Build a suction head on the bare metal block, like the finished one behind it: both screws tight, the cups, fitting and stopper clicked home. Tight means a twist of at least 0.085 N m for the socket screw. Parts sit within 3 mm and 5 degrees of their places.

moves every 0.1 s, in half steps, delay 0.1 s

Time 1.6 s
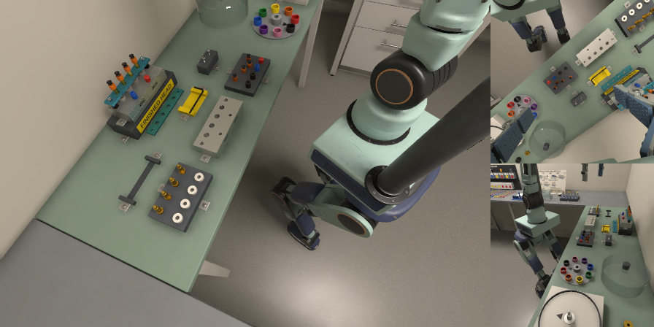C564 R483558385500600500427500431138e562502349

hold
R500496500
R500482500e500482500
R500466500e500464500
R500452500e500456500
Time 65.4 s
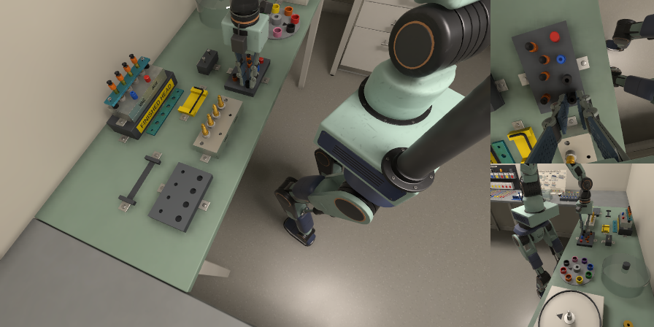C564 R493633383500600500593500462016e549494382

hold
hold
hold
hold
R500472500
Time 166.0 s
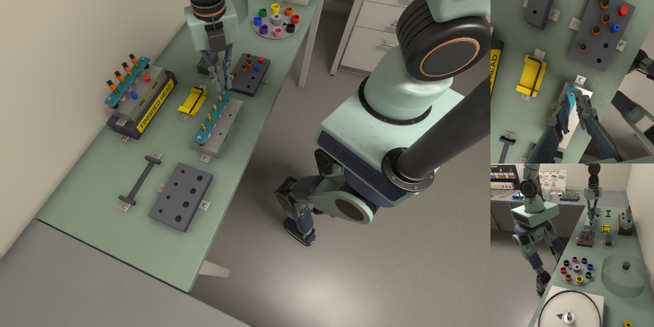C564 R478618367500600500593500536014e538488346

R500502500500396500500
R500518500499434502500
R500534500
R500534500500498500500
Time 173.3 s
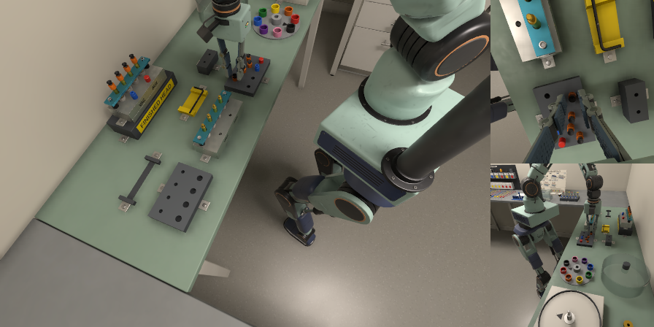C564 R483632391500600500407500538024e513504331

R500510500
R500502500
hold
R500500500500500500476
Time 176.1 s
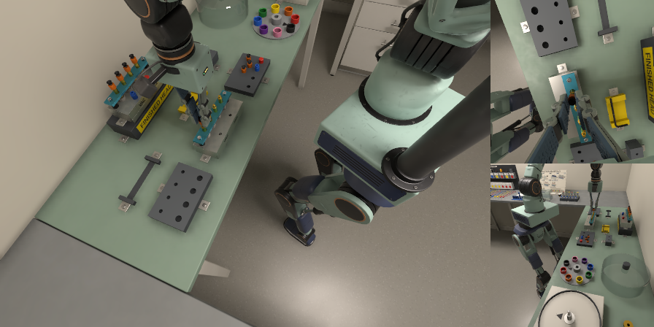C564 R466616338500600500407500538014e532501301

hold
hold
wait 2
R500506500
R498514499
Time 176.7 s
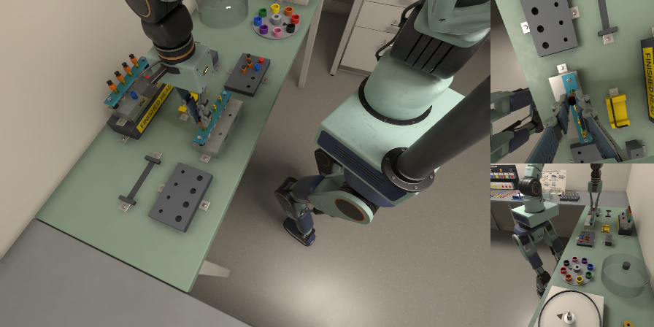C564 R466616339500600500407500538014e532501302

R498524501
R499530502e484516491
R500524500
hold
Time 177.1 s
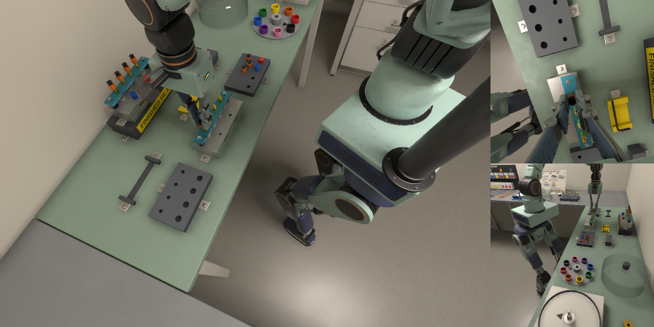C564 R466619339499600500407500538014e530503301

hold
R500524500
R500532500
hold
R500532500
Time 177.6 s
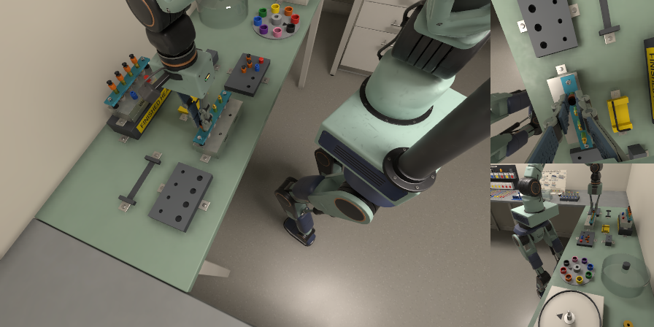C564 R466619339499600500407499538014e530503301

hold
hold
R500522500
R500512500
R500504500
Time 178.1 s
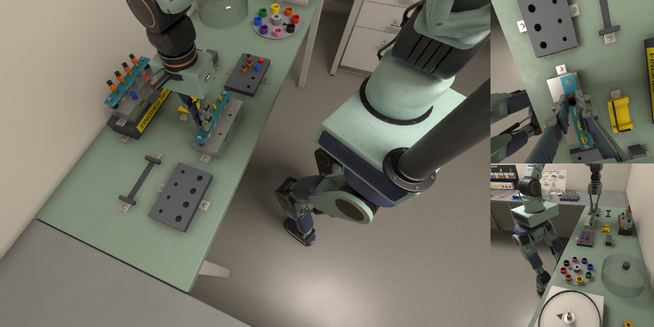C564 R466620339499600500407499538014e530504301

R500498500
R500496500
hold
hold
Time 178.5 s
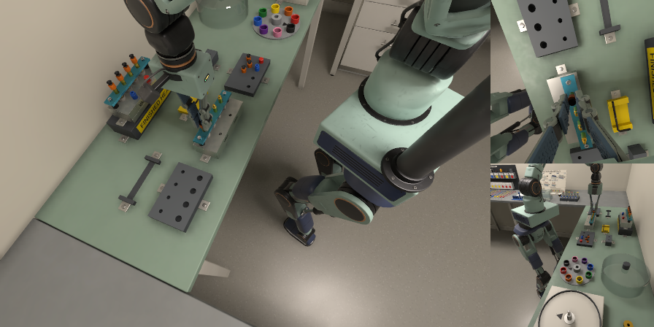C564 R466620338500600500407500538014e530503301

R500496500500500500510
hold
hold
hold
R499490502
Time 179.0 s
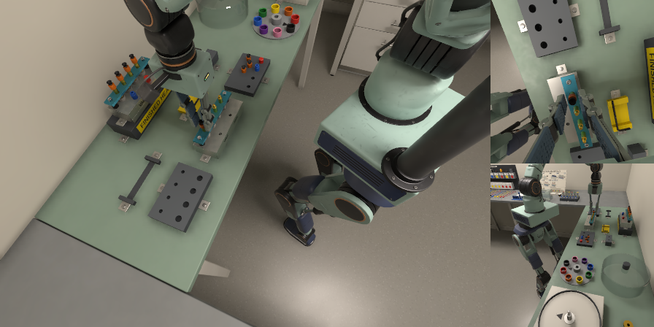C564 R466619338500600500407500538024e531503301

R501470502
R507462512
R514468531
R522482559
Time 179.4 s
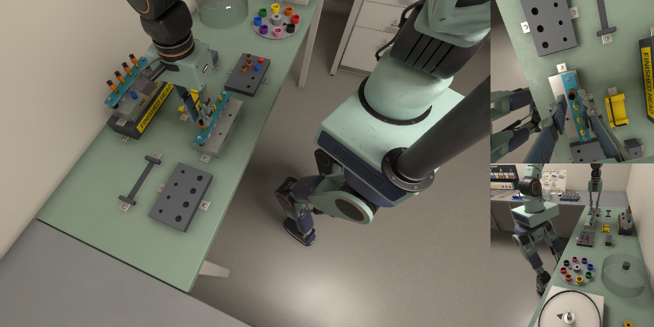C564 R466614340500600500407500538024e533501302

R532492584e494486534
R536498596
R538502599
R538502597
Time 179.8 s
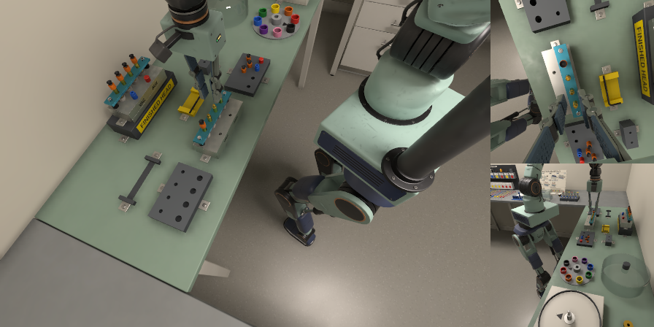C564 R472611356500600500407500538024e533497309

R540500597
R540500597
R538500599e479502544
R537502594e475506543
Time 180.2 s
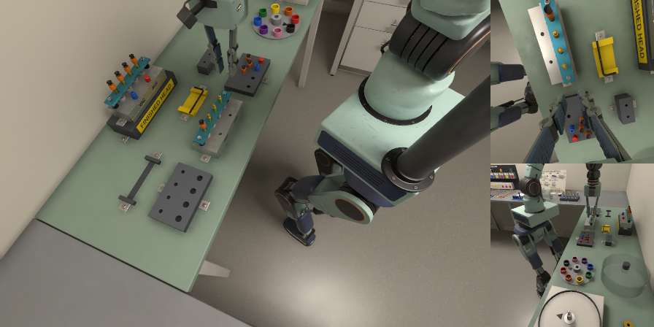C564 R481611377500600499407500538024e530495321

R534506589
R528524575
R519550549
R510564524
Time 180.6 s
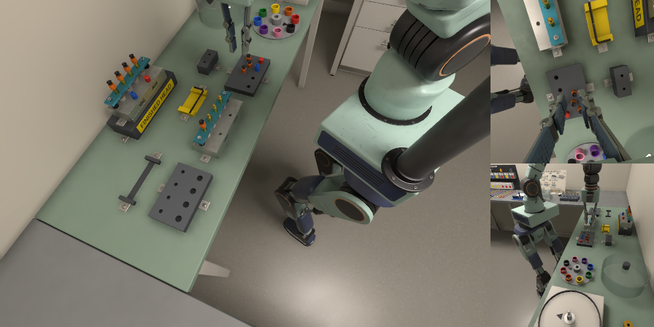C564 R489614396500600499407500538024e524496331

R504562507
R500544500
R499520498
hold
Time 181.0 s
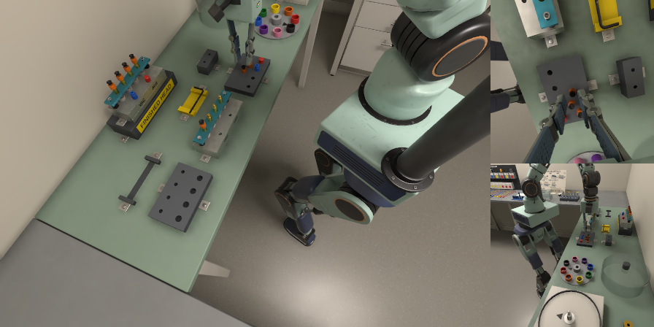C564 R490626399500600500407500538024e517501336

hold
hold
R499518502
R499534502
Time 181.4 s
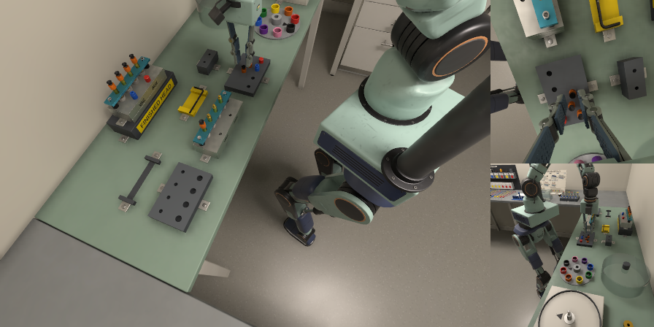C564 R490626399500600500407500538024e516501336

R499536502
R500528500
R501516498
R500506500
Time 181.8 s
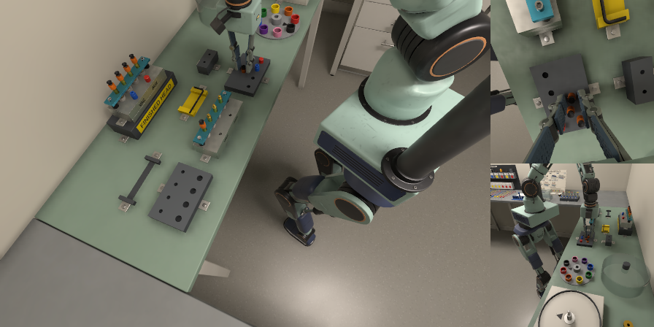C564 R490633399500600500407500538024e513504338

hold
R500500500500500500476
hold
hold
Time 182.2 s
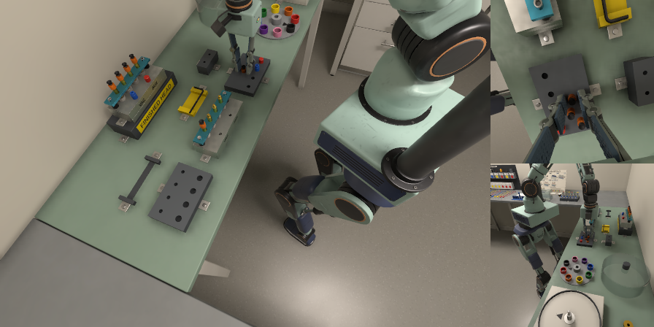C564 R490634399500600500407500538022e512505338

hold
hold
hold
hold
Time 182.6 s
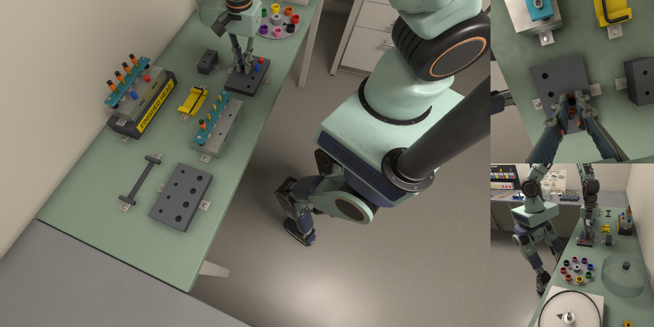C564 R490634399500600500407500538013e512505338

hold
R500474500e510492486
R500446500e525480478
R499426496e538470476
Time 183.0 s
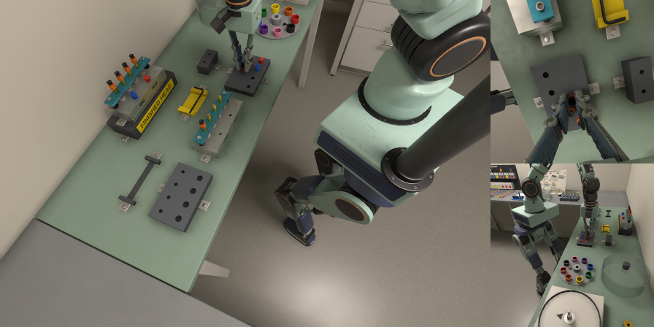C564 R490630399500600500407500538013e513504337

R497420489e545468474
R488438469
R478464446
R469486426
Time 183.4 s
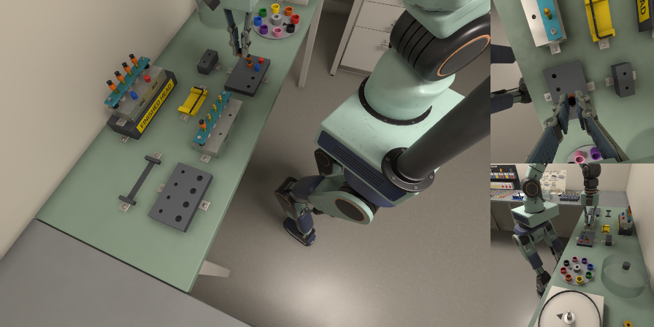C564 R488616395500600500407500538013e522497331

R465498413
R465502406
R463502406e515504448
R464500408e513508450
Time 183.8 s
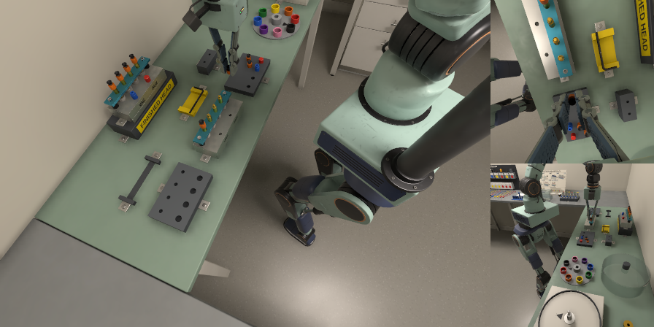C564 R481615376500600501407500538013e528496321

R463502406
R462502408
R465500413
R472500425
